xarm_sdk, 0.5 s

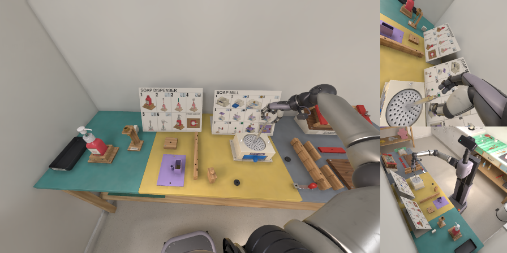R 490 -475 270, 0 1 -100, 86 50 1, 31, tips 13 17 105, 20 61 105, 6 61 105, -8 34 55. Base. Head -12 46. Camera 129 -19 682, 68 -14 -72, -20 -98 0
arm.set_servo_cartesian([490.3, -474.8, 270.4, 179.6, -0.3, 120.3])
arm.set_gripper_position(331)
arm.move_thumb(12.8, 17.4, 104.9)
arm.move_index(20.3, 61.4, 105.2)
arm.move_middle(5.6, 61.4, 105.3)
arm.move_ring(-8.5, 33.7, 55.0)
base.move(0.0, 0.0, 0.0)
head.move(-11.6, 45.8)

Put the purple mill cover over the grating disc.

arm.set_servo_cartesian([481.6, -408.8, 267.9, 179.4, 1.8, 139.3])
arm.set_gripper_position(801)
arm.move_thumb(12.7, -5.4, 105.0)
arm.move_index(19.8, 84.0, 105.9)
arm.move_middle(5.7, 83.4, 105.5)
arm.move_ring(-8.5, 33.8, 54.9)
base.move(0.1, 0.1, 0.0)
